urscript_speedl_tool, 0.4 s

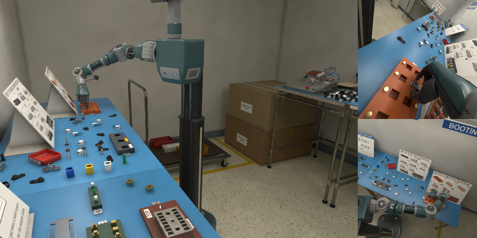R -595 452 1687, 0 100 -2, 40 -2 -91, 18, tips 15 24 124, 15 70 125, 6 43 68, -10 41 61, -22 40 55. Base. Camera 1389, 0 30 95, 100 -1 0

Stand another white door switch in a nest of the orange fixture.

speedl(in_tool([-0.001, 0.001, -0.022, 0.00, 0.00, 0.00]), a=5)
rq_move(204)
set_thumb([0.000, 0.000, 0.000])
set_index([0.000, 0.000, 0.000])
set_middle([0.000, -0.001, 0.007])
set_ring([0.000, 0.000, 0.003])
set_little([0.003, -0.005, 0.010])
set_base([0.000, 0.000, 0.000])
